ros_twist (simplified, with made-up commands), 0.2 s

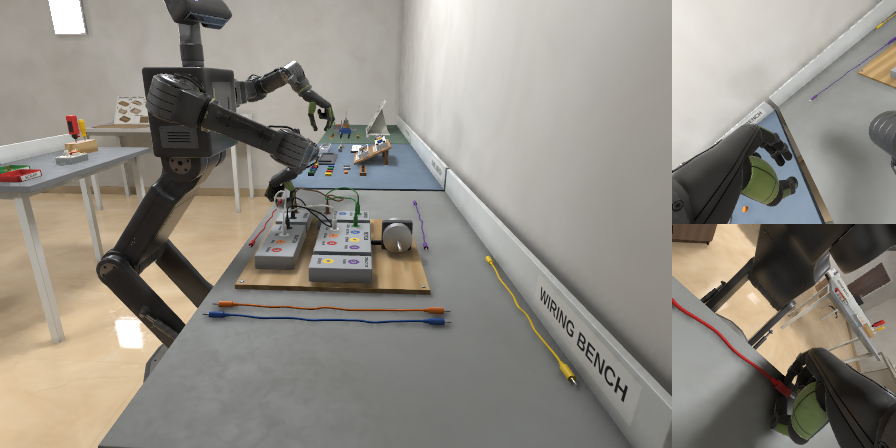R 228 167 -15, 0 17 -99, -100 -1 0, 11, tips 17 29 106, 18 65 107, 7 43 74, -10 40 66, -21 39 59. L 361 316 239, 1 0 -100, -100 1 -1, 22, tips 15 -28 125, 24 -66 125, 7 -65 125, -10 -40 66, -21 -39 60. Base. Camera 521 -1252 407, -6 94 -33, 100 7 0

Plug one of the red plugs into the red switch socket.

right_twist: {linear: {x: 0.000, y: 0.000, z: 0.000}, angular: {x: 0.00, y: 0.00, z: 0.00}}
right_gripper: {position: 0.004}
right_thumb: {thumb_x: 0.000, thumb_y: 0.013, thumb_z: 0.000}
right_index: {index_x: 0.000, index_y: -0.013, index_z: 0.000}
right_middle: {middle_x: 0.000, middle_y: 0.000, middle_z: 0.000}
right_ring: {ring_x: 0.000, ring_y: 0.000, ring_z: 0.000}
right_little: {little_x: 0.000, little_y: 0.000, little_z: 0.000}
left_twist: {linear: {x: 0.000, y: 0.000, z: 0.000}, angular: {x: 0.00, y: 0.00, z: 0.00}}
left_gripper: {position: 0.022}
left_thumb: {thumb_x: 0.000, thumb_y: 0.000, thumb_z: 0.000}
left_index: {index_x: 0.000, index_y: 0.000, index_z: 0.000}
left_middle: {middle_x: 0.000, middle_y: 0.000, middle_z: 0.000}
left_ring: {ring_x: 0.000, ring_y: 0.000, ring_z: 0.000}
left_little: {little_x: 0.000, little_y: 0.000, little_z: 0.000}
cmd_vel: {linear: {x: 0.000, y: 0.000}, angular: {z: 0.00}}
